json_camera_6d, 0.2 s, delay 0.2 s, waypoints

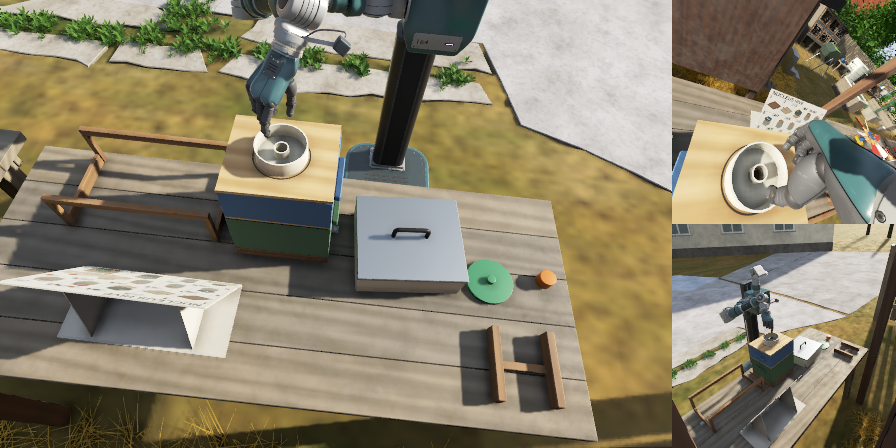R -118 -210 836, -6 50 87, -57 70 -44, 39, tips 15 10 124, 14 83 126, 7 44 74, -10 41 66, -21 39 60. Base. Camera 1052, 5 -49 -87
{"arm": {"position": [-0.118, -0.210, 0.836], "rotation": [0.819, 0.520, -0.243, -0.571, 0.696, -0.435], "gripper": 0.039, "thumb": [0.015, 0.010, 0.124], "index": [0.014, 0.083, 0.126], "middle": [0.007, 0.044, 0.074], "ring": [-0.010, 0.041, 0.066], "little": [-0.021, 0.039, 0.060]}, "base": [0.000, 0.000, 0.000]}

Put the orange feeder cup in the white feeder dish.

{"arm": {"position": [-0.118, -0.209, 0.836], "rotation": [0.819, 0.520, -0.243, -0.571, 0.696, -0.435], "gripper": 0.039, "thumb": [0.015, 0.010, 0.124], "index": [0.015, 0.083, 0.126], "middle": [0.007, 0.044, 0.074], "ring": [-0.010, 0.041, 0.065], "little": [-0.021, 0.039, 0.060]}, "base": [0.001, 0.034, 0.081]}
